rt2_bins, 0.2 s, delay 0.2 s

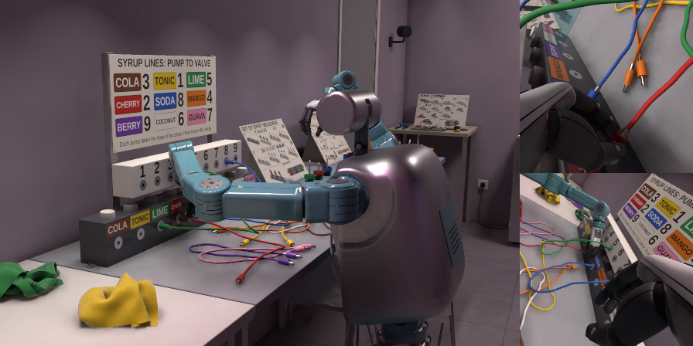R 423 -369 288, 9 17 -98, 57 80 19, 24, tips 15 27 124, 24 67 125, 6 66 125. L 656 90 65, 27 15 -95, -7 99 13, 9, tips 18 -35 124, 24 -60 125, 7 -59 125. Base. Camera -332 1569 520, 44 -88 -18, -90 -44 0

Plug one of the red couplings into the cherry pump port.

0 128 128 128 128 128 128 190 128 128 128 128 128 128 128 128 128 125 127 127 128 128 124 214 128 130 128 128 126 128 129 127 128 128 128 128
